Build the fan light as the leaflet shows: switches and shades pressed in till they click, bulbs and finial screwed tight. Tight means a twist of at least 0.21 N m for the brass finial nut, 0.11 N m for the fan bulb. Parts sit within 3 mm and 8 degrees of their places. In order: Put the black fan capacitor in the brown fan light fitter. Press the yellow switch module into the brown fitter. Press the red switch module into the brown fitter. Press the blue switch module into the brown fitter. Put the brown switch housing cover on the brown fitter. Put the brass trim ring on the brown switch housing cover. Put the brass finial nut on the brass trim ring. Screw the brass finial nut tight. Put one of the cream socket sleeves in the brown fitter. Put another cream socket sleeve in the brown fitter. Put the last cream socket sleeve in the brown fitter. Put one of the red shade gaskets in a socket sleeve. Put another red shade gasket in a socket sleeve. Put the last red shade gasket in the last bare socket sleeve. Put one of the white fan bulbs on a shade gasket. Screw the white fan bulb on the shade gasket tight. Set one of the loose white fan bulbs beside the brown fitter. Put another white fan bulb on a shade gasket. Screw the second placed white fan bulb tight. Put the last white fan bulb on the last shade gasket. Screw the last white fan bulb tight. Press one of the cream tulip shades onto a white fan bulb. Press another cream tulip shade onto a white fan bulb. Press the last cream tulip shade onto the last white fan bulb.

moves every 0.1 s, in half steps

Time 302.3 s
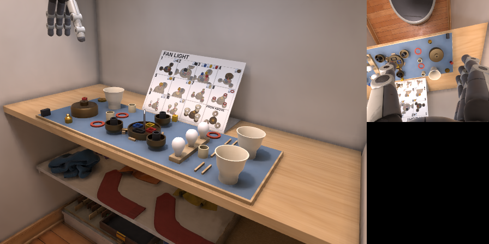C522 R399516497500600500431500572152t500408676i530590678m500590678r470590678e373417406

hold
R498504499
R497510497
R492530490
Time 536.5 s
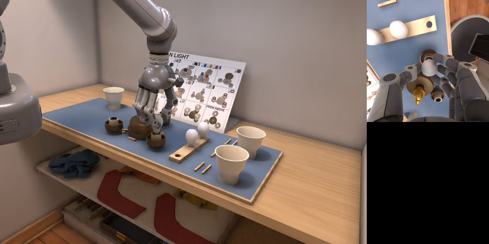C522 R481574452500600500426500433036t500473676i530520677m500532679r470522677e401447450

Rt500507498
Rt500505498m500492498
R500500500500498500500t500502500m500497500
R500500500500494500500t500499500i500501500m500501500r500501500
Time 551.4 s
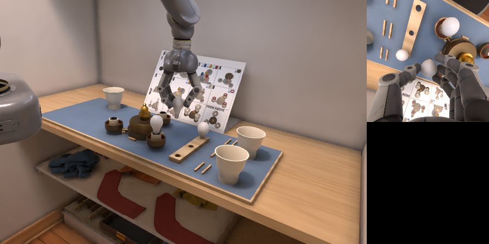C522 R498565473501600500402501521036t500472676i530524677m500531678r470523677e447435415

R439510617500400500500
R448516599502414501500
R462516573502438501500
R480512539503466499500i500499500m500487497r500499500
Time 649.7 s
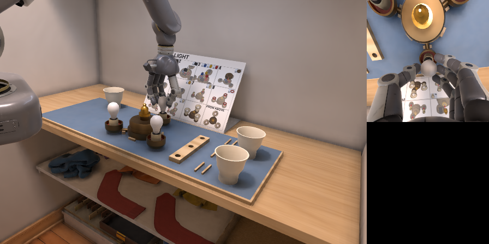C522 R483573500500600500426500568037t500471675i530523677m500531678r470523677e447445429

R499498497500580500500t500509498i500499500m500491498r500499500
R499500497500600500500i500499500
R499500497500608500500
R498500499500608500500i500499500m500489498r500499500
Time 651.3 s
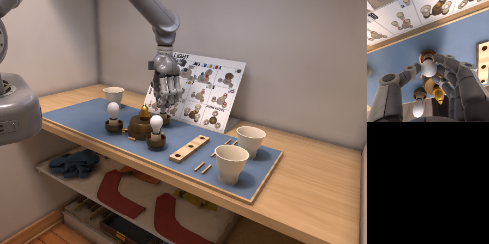C522 R482574501500600500550500414037t500472676i530521677m500532679r470522677e419449449

R502500501500614500500
R503500499500614500500
R503500499498614499500
R503500499498612499500
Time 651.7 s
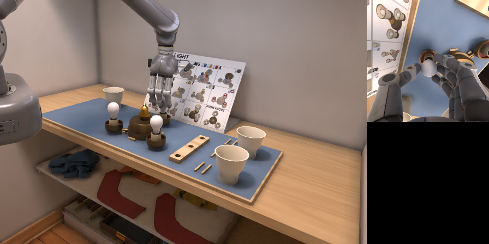C522 R483574501500600500464499407037t500472676i530521677m500532679r470522677e411454455

R503500499501578498500t500509498i500499500m500488497r500499500
R501500498501530498500
R501500498500504500500
hold
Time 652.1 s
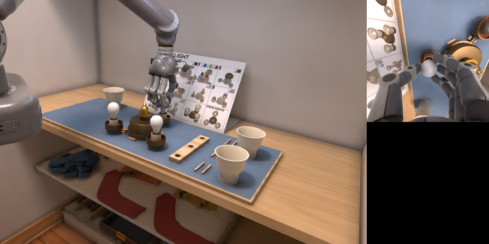C522 R483574501500600500443500418036t500472676i530521677m500532679r470521677e408457457

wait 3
R501500498
hold
hold
Rt500506498m500492498
R501500498500494500500t500501500m500498500
R499500497500480500500t500499500i500501500m500501500r500501500
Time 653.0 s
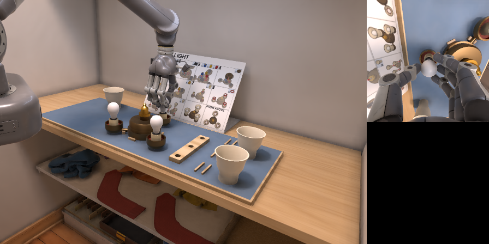C522 R483574501500600500444500417037t500472676i530521677m500532679r470521677e408457457

R499500497500462500500t500498500i500503500m500502500r500503500
R499500497500432500500t500497500i500504500m500504500r500504500
R496500498500406500500t500495499i500508500m500505499r500508500
R497498497500398500500t500493499i500510500m500503499r500510500
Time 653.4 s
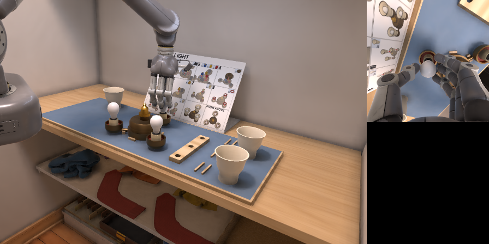C522 R483574500500600500492500400045t500467676i530525677m500536679r470525677e413453453

R498498499500396500500t500494499i500509501m500499499r500509501
R500498500500394500500t500497500
R502500501500394500500t500500501
R500500500500396500500t500501500
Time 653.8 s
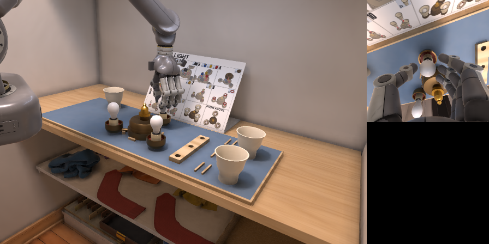C522 R483574500500600500567500426049t500462676i530533678m500535678r470533678e420448448

R500500500500396500500t500501500m500499500
R500498500499396502500
R501498498499396502500
R501500498500396500500
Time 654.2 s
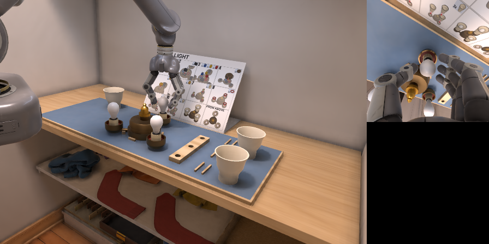C522 R483574500500600500600500498048t500463676i530533678m500534678r470534678e428446443

R501500498500396500500
R500498500500396500500
R500500500500396500500
R501500498499396502500
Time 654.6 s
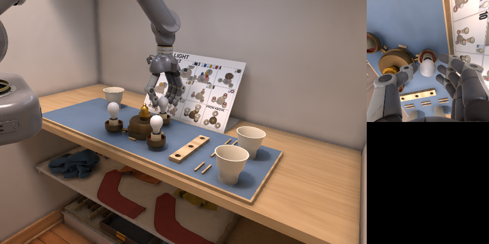C522 R483574500501600500577499564048t500463676i530533678m500534678r470534678e435444437

R501500498499396502500
R500500500500396500500
R500500500500396500500
R500500500500394500500
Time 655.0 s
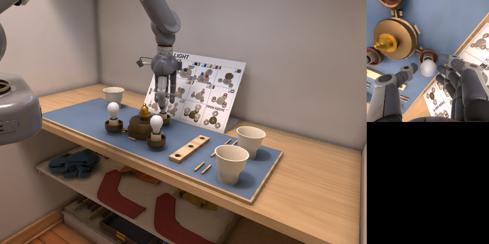C522 R483574500501600500496500600048t500463676i530533678m500534678r470534678e442444433

R500500500499394502500
R500500500499396502500
R502500501500404500500
R501500498500442500500
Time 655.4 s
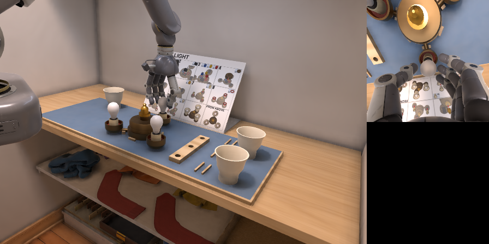C522 R483574500500600500426500567048t500463676i530534678m500534678r470534678e448446428

R501500498500480500500
hold
R500500500
Rt500504500i500496500m500495500r500496500
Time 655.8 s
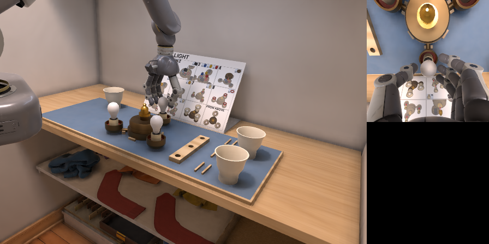C522 R483574500500600500420500560048t500463676i530534678m500534678r470534678e449446428

Rt500511500i500495500r500495500
Rt500510500m500495500r500495500
Rt500505500i500495500m500500499r500495500
Rt500499500i500496500r500495500
